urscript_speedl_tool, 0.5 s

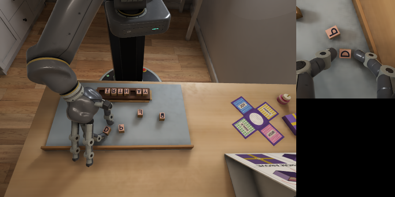R -113 559 235, 37 91 -17, -37 -2 -93, 33, tips 0 -30 176, 30 125 157, 0 27 178, -30 125 157. Camera 1406, 6 84 55, 100 -7 0

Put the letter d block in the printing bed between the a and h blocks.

speedl(in_tool([-0.004, 0.001, 0.010, 0.00, 0.00, 0.00]), a=5)
rq_move(242)
set_thumb([0.000, 0.008, -0.004])
set_index([0.000, -0.010, 0.010])
set_middle([0.000, -0.012, -0.005])
set_ring([0.000, -0.009, 0.007])
